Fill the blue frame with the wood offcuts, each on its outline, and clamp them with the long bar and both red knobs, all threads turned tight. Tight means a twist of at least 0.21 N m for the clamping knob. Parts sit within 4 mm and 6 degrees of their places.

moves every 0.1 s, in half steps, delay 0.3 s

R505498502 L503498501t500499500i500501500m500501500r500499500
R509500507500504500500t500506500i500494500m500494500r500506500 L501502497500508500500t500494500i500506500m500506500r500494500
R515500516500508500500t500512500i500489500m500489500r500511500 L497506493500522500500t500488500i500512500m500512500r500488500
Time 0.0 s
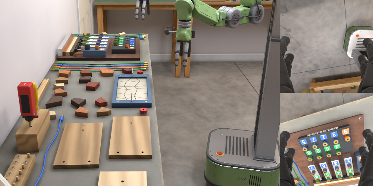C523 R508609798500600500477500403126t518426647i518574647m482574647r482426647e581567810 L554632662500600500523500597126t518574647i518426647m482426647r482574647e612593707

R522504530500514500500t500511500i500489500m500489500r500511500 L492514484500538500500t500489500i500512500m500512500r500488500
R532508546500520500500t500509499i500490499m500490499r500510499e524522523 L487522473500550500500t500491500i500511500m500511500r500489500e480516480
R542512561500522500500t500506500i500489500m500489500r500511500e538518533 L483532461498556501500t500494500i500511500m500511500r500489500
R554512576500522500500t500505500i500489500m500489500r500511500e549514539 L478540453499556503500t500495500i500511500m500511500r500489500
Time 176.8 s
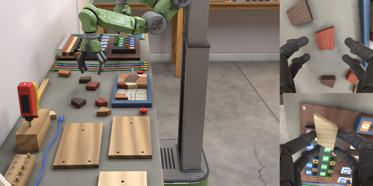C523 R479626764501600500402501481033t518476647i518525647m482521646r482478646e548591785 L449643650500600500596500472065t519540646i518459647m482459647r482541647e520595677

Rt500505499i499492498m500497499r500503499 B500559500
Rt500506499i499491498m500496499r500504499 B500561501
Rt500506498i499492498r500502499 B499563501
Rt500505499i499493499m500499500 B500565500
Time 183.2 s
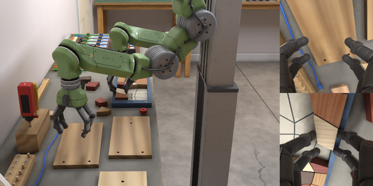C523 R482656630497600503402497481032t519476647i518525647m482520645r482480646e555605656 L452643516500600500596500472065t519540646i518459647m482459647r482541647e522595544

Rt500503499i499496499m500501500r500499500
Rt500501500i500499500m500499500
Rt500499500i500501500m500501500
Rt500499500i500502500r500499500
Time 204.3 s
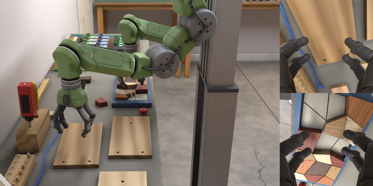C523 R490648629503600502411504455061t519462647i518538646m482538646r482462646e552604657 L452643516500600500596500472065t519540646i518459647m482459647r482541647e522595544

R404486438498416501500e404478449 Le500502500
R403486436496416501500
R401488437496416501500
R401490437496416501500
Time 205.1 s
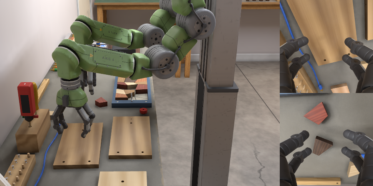C523 R444642598502600504523503403061t519462647i518538646m482538646r482462646e508596633 L451643516500600500596500472065t519540646i518459647m482459647r482541647e522595544

R408498443494416502500
R419510450494420502500
R444530466494436502500
R470544484497456503500
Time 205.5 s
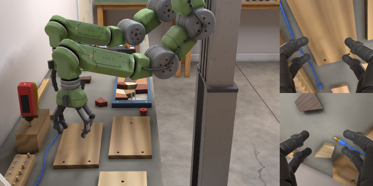C523 R423640584501600502576501435061t519462647i518538646m482538646r482462646e488587622 L452643516500600500596500472065t519540646i518459647m482459647r482541647e522595544

R490542497497478503500
R499530503
R501516504
hold
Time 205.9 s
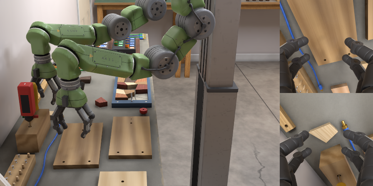C523 R414647579500600501594500465061t519462647i518538646m482538646r482462646e481584618 L451644516500600500596500472065t519540646i518459647m482459647r482541647e522595544

hold
hold
hold
hold
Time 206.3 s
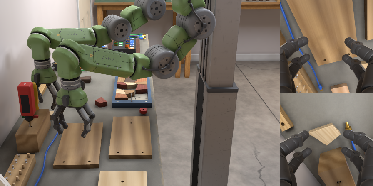C523 R414649579500600500594500465061t519462647i518538646m482538646r482462646e481585618 L452643516500600500596500472065t519540646i518459647m482459647r482541647e522595544

R503498503
hold
hold
hold
R501512504500498500500t500501500i500499500m500499500r500501500
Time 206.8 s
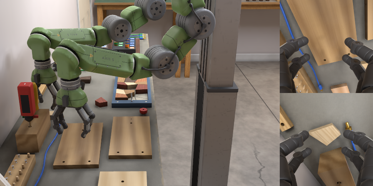C523 R414650579500600500594500465061t519462647i518538646m482538646r482462646e481585618 L452643516500600500596500472065t519540646i518459647m482459647r482541647e522595544

R501526504t500505500i500493500m500493500r500507500
R501536504t500502500i500498500m500498500r500502500
R501536504t500502500i500497500m500497500r500503500
R503530503t500501500m500500501
R503520503
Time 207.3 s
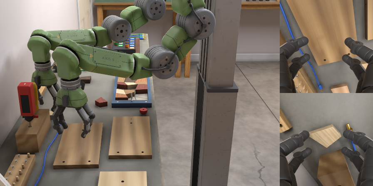C523 R414653579500600500594500466055t519464647i518535646m482535646r482465646e481586618 L452643516500600500596500472065t519540646i518459647m482459647r482541647e522595544

hold
hold
R501498502
hold
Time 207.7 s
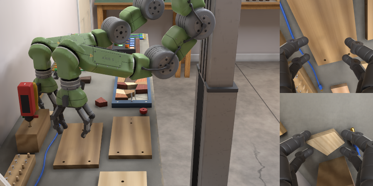C523 R414660580500600500594500466053t519465647i518534646m482534647r482466646e481587618 L451643516500600500596500472065t519540646i518459647m482459647r482541647e522595544

Rt500503500i500497500m500496499r500502500
Rt500508500i500492500m500491499r500508500
Rt500512500i500488500m500488499r500512500
Rt500502500i500497500m500497500r500503500
Rt500504498i500492498m500492498r500507498
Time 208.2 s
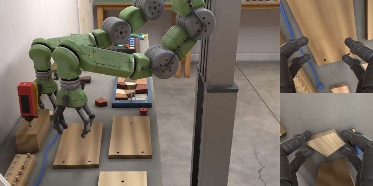C523 R414660580500600500594500466047t519469647i518532647m482531646r482468646e481587618 L452643516500600500596500472065t519540646i518459647m482459647r482541647e522595544

Rt500503498r500507498
R503498501t500506499i500491498m500492498r500509498
R503490501t500503500i500493499m500495499r500507499
R503482501i500495499m500497500r500506499
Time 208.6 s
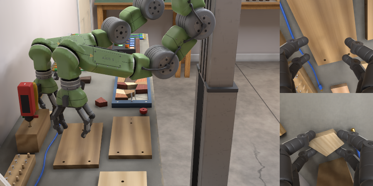C523 R414660580500600500594500466034t519475645i518526646m482523645r482473646e481587618 L452643516500600500596500472065t519540646i518459647m482459647r482541647e522595544

R503470501
R503462503
R501452502
R506448504
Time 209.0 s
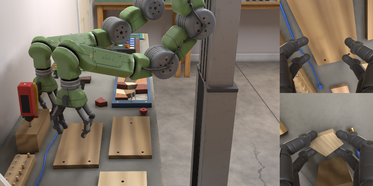C523 R414656580500600500594500466032t519477646i518525646m482523646r482473646e481587618 L451643516500600500596500472065t519540646i518459647m482459647r482541647e522595544

R521430509500502500500m500496499r500507499
R543420518500506500500i500494499
R571442529502508499500t500502500m500495499r500508499
R594474539501510497500t500503499i500493498m500494498r500509498
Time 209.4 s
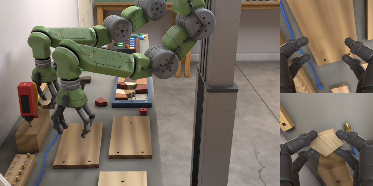C523 R416644580499600500594501465032t519477646i518525646m482523646r482473646e483585619 L451644516500600500596500472065t519540646i518459647m482459647r482541647e522595544

R606494543501512497500
R607502545501512497500
R606506543501510497500m500495499
R606508543501510497500
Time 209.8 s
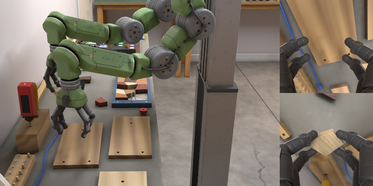C523 R437636588499600500590501457031t519478645i518525646m482522646r482473647e499590627 L452643516500600500596500472065t519540646i518459647m482459647r482541647e522595544

R606508543501510497500
R606508543501510497500
R607508545501512497500
R607508545501512497500
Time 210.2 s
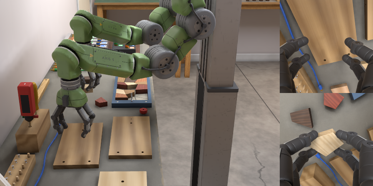C523 R456637596499600500587501452030t519478645i518525646m482522646r482473647e518595638 L452643516500600500596500472065t519540646i518459647m482459647r482541647e522595544

R607508545501512497500
R606506543501510497500
R606508541502510499500
R601510541500510500500
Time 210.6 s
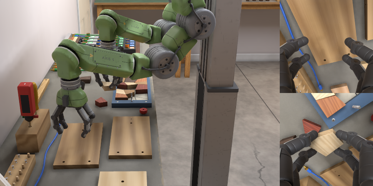C523 R481639607499600500582500443030t519478645i518525646m482522646r482473647e537596652 L452643516500600500596500472065t519540646i518459647m482459647r482541647e522595544

R589516537499510498500
R572522531501510497500
R548532520501510497500
R528536511e509512529
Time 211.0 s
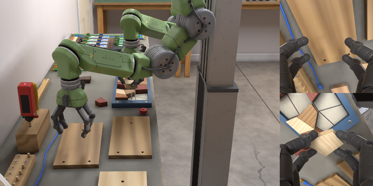C523 R501641615499600500578501437030t519478645i518525646m482522646r482473647e551595669 L452643516500600500596500472065t519540646i518459647m482459647r482541647e522595544

R512530504
R504520500
hold
R502502499
